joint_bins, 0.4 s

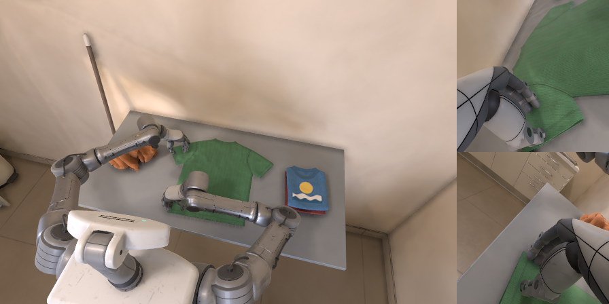R joints 52 31 -65 128 59 -68 6, 424 75 20, 0 0 -100, -3 100 0, 34, tips 14 26 134, 25 76 135, 6 76 136, -11 77 131. L joints 55 47 -52 92 75 -57 -8, 719 162 21, 0 -1 -100, -56 83 -1, 34, tips 14 -25 134, 25 -76 136, 6 -76 135, -11 -77 131. Torso joints 710. Base. Camera -61 -253 1104, 60 13 -79, 22 -97 1

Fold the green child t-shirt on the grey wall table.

127 128 127 127 127 129 127 86 128 128 128 128 128 128 128 128 128 128 128 128 127 127 128 127 127 129 127 84 128 128 128 128 128 128 128 128 128 128 128 128 128 128 128 128
